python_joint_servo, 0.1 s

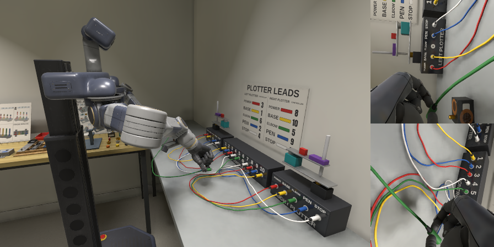R joints 66 92 -109 121 42 -56 6, 455 -267 79, 33 -56 -76, 60 74 -29, 0, tips 18 36 106, 18 57 107, 7 45 63, -10 43 56, -22 42 51. L joints 75 89 -131 130 -14 -62 59, 441 304 87, 49 54 -68, -83 52 -18, 1, tips 17 -35 106, 18 -58 107, 6 -45 63, -10 -43 55, -22 -42 50. Torso joints 528. Base. Camera 154 -912 486, 29 92 -27, 95 -30 -1
right.servo_j([1.150, 1.611, -1.910, 2.120, 0.734, -0.969, 0.104])
right.gripper.move(0.000)
right.move_thumb(0.018, 0.036, 0.106)
right.move_index(0.018, 0.057, 0.107)
right.move_middle(0.007, 0.045, 0.063)
right.move_ring(-0.010, 0.043, 0.056)
right.move_little(-0.022, 0.042, 0.051)
left.servo_j([1.316, 1.560, -2.282, 2.268, -0.252, -1.074, 1.036])
left.gripper.move(0.001)
left.move_thumb(0.017, -0.035, 0.106)
left.move_index(0.018, -0.058, 0.107)
left.move_middle(0.006, -0.045, 0.063)
left.move_ring(-0.010, -0.043, 0.055)
left.move_little(-0.022, -0.042, 0.050)
torso.move(0.528)
base.move(0.000, 0.000, 0.000)

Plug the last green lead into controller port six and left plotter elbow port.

right.servo_j([1.100, 1.639, -1.894, 2.017, 0.856, -0.861, -0.036])
right.move_thumb(0.021, 0.055, 0.094)
right.move_index(0.023, 0.040, 0.095)
right.move_middle(0.007, 0.044, 0.063)
right.move_ring(-0.011, 0.043, 0.056)
right.move_little(-0.021, 0.041, 0.051)
left.servo_j([1.273, 1.583, -2.242, 2.211, -0.266, -0.908, 1.033])
left.gripper.move(0.000)
left.move_thumb(0.019, -0.050, 0.097)
left.move_index(0.021, -0.044, 0.098)
left.move_middle(0.007, -0.045, 0.063)
